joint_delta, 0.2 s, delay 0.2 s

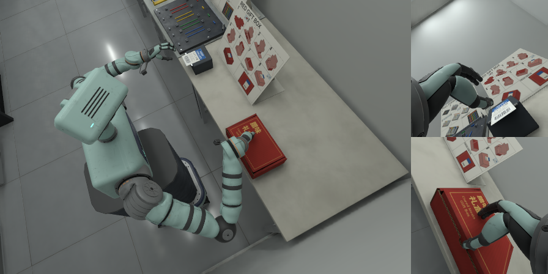R joints 45 47 -26 121 79 -103 64, 490 -155 945, 2 1 -100, 91 42 2, 66, tips 13 0 105, 18 78 105, 4 79 105. L joints -32 50 29 127 -27 11 89, 391 416 1007, 81 -27 -51, -53 2 -85, 44, tips 13 -11 105, 18 -68 105, 3 -68 106. Torso joints 230. Base. Camera 281 -440 1859, 7 39 -92, 90 -42 -11

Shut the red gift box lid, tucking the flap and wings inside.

R499497493494495499498501t500500500i500500499m499501501 L500500500500500500500501t500501500m500500500 B500500500
